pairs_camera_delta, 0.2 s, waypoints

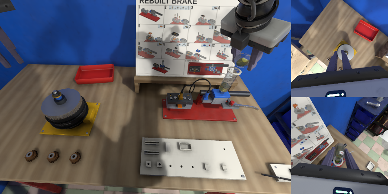R 315 -112 435, 48 33 82, 53 63 -57, 41. L -343 -96 348, -19 52 84, 70 -52 48, 17. Base. Head 0 48. Camera 481, 0 -67 -74

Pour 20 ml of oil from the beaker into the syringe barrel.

R: position x=+0 y=+0 z=+0 rotation rx=-0.2 ry=-0.4 rz=+0.4 grip=-3 | L: position x=-1 y=+1 z=-1 rotation rx=+0.1 ry=+0.4 rz=+0.3 | base forward=+0 left=+0 turn_left=+0.0 | head pan=-0.9 tilt=+0.0
